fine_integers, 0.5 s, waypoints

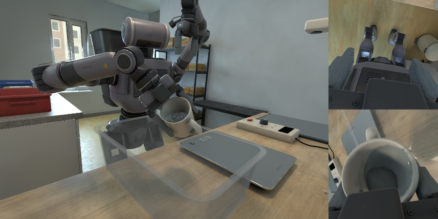R 588 -219 158, 43 52 -74, -21 -74 -64, 82. L 338 50 372, 0 0 -100, 0 -100 0, 94. Camera 889 -540 292, -74 63 -23, 64 76 4
58844,-21915,15838,-24139,4621,-4630,8197,33823,4974,37233,-31414,-1,16,9400

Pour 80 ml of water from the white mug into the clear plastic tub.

58815,-21909,16356,-23643,4815,-4086,7182,33766,4980,37255,-31415,0,6,9400
